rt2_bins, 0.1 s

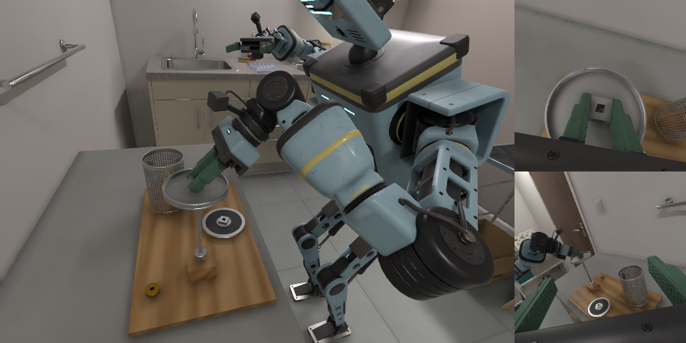R 372 -272 422, 65 76 -7, 75 -65 -9, 110. L 586 221 264, 72 -1 -70, 0 -100 1, 24. Base. Camera 612 631 533, -28 -81 -52, -96 29 7

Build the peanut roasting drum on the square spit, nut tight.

0 128 128 128 128 128 128 0 128 128 126 128 128 128 221 128 128 128
